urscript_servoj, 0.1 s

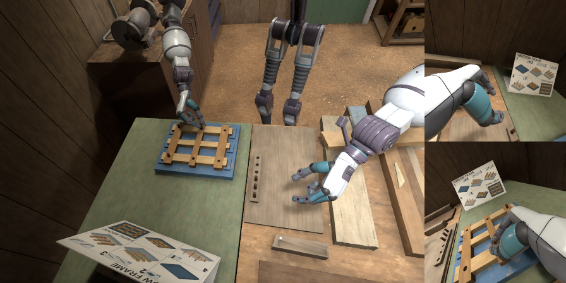R joints 43 55 -70 97 29 -9 98, 630 -166 93, 8 79 -60, 98 -17 -9, 0, tips 21 44 153, 25 71 155, 9 55 79. L joints 56 61 -66 88 62 -17 71, 783 348 221, 28 -68 -68, -92 -39 2, 28, tips 22 -24 153, 22 -92 155, 9 -55 93. Torso joints 552. Camera 1134 376 892, -44 -42 -79, -55 82 -13
servoj([0.7548, 0.9681, -1.2234, 1.6968, 0.5024, -0.1639, 1.7068]) # right
rq_move(255) # right
set_thumb([0.021, 0.044, 0.153]) # right
set_index([0.025, 0.071, 0.155]) # right
set_middle([0.009, 0.055, 0.079]) # right
servoj([0.9789, 1.0656, -1.1433, 1.5303, 1.0766, -0.3028, 1.2477]) # left
rq_move(194) # left
set_thumb([0.022, -0.024, 0.153]) # left
set_index([0.022, -0.092, 0.155]) # left
set_middle([0.009, -0.055, 0.093]) # left
set_torso([0.552])

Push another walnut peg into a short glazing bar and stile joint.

servoj([0.7523, 0.9634, -1.2241, 1.6868, 0.5014, -0.1579, 1.7043]) # right
set_thumb([0.023, 0.054, 0.150]) # right
set_index([0.026, 0.060, 0.152]) # right
